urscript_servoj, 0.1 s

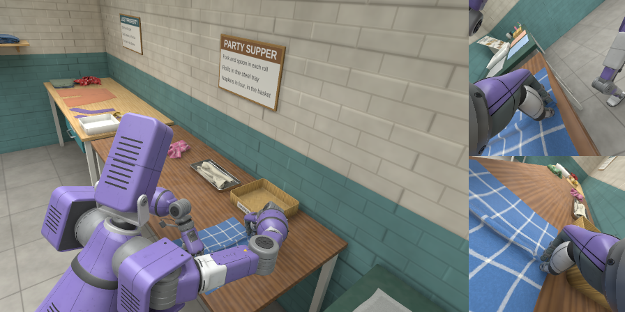R joints 113 28 -92 56 117 -55 -60, 653 -102 16, 6 0 -100, 26 97 1, 3, tips 15 34 125, 21 52 126, 4 52 126, -13 51 122. L joints 96 38 -80 121 85 -60 -29, 361 -19 16, 3 -3 -100, 26 97 -2, 7, tips 15 -31 125, 21 -54 126, 4 -52 126, -13 -53 122. Torso joints 343. Base. Camera -230 -598 937, 72 51 -46, 60 -79 7
servoj([1.9741, 0.4909, -1.6059, 0.9742, 2.0478, -0.9549, -1.0498]) # right
rq_move(247) # right
set_thumb([0.015, 0.034, 0.125]) # right
set_index([0.021, 0.052, 0.126]) # right
set_middle([0.004, 0.052, 0.126]) # right
set_ring([-0.013, 0.051, 0.122]) # right
servoj([1.6794, 0.6610, -1.3961, 2.1048, 1.4794, -1.0430, -0.5103]) # left
rq_move(237) # left
set_thumb([0.015, -0.031, 0.125]) # left
set_index([0.021, -0.054, 0.126]) # left
set_middle([0.004, -0.052, 0.126]) # left
set_ring([-0.013, -0.053, 0.122]) # left
set_torso([0.343])
set_base([0.000, 0.000, 0.0000])

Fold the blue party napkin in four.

servoj([1.9672, 0.4862, -1.6074, 0.9633, 2.0477, -0.9552, -1.0573]) # right
rq_move(255) # right
set_thumb([0.015, 0.040, 0.124]) # right
set_index([0.021, 0.047, 0.124]) # right
set_middle([0.004, 0.046, 0.125]) # right
set_ring([-0.013, 0.047, 0.121]) # right
servoj([1.6724, 0.6624, -1.3992, 2.0981, 1.4783, -1.0395, -0.5191]) # left
rq_move(255) # left
set_thumb([0.015, -0.037, 0.125]) # left
set_index([0.021, -0.047, 0.125]) # left
set_middle([0.004, -0.048, 0.126]) # left
set_ring([-0.013, -0.047, 0.122]) # left
set_base([0.000, 0.000, -0.0003])
